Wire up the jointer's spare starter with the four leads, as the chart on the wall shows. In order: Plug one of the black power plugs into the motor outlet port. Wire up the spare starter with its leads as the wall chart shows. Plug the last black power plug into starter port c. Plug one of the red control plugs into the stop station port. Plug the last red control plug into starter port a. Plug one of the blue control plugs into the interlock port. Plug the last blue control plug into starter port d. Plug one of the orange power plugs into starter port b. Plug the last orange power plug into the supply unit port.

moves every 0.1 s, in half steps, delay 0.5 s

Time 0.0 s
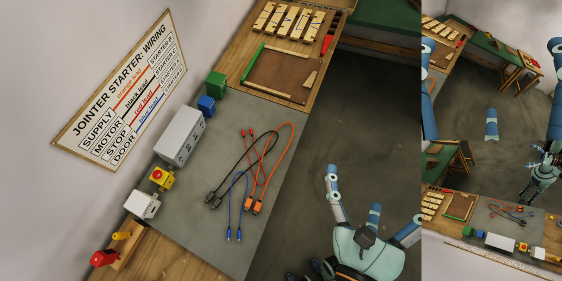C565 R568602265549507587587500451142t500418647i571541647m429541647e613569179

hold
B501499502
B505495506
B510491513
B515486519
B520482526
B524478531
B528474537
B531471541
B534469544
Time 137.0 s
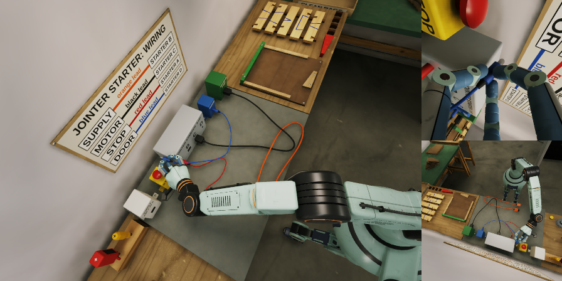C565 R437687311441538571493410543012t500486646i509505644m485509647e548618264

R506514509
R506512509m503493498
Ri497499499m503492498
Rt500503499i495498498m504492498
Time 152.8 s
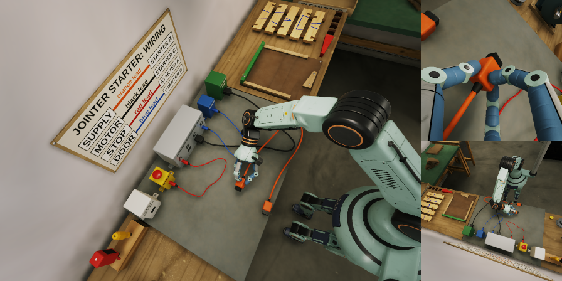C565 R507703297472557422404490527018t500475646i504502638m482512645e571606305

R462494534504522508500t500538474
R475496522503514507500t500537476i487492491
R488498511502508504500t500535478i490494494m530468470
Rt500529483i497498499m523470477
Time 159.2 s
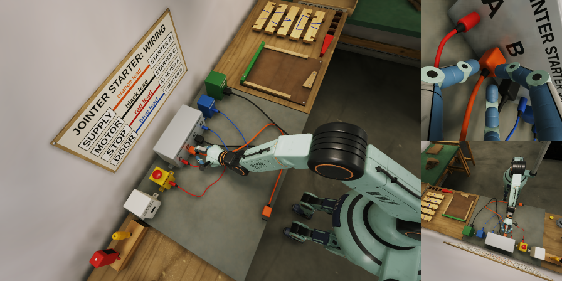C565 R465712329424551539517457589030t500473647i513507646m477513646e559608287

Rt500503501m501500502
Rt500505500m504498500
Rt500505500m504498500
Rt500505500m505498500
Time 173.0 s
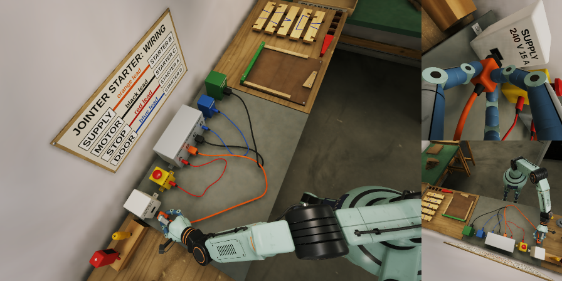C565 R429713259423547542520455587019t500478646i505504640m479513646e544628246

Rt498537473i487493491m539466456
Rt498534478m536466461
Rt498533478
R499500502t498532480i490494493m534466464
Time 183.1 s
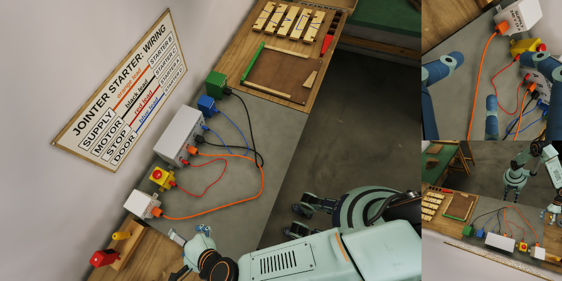C565 R463672241444577529506469595079t500452647i541524647m459524647e574586248

done
